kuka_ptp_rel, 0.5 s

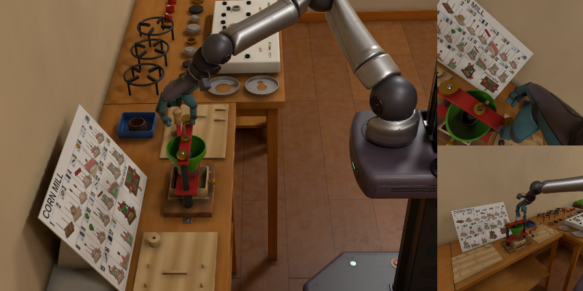R joints 58 63 88 99 -90 57 48, 609 -34 207, 0 0 -100, 100 0 0, 47, tips 16 12 125, 24 74 125, 6 74 126, -10 41 66, -21 39 60. Torso joints 674. Base. Camera 390 1398 1279, 6 -78 -63, -100 -4 -5

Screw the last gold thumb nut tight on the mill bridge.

PTP_REL {A1 1.38, A2 1.25, A3 0.39, A4 -1.54, A5 0.44, A6 -0.09, A7 -3.23}
GRIP(28.2)
SET_thumb({thumb_x -2.1, thumb_y 3.5, thumb_z -0.6})
SET_base({forward -0.1, left 0.2, turn_left 0.04})
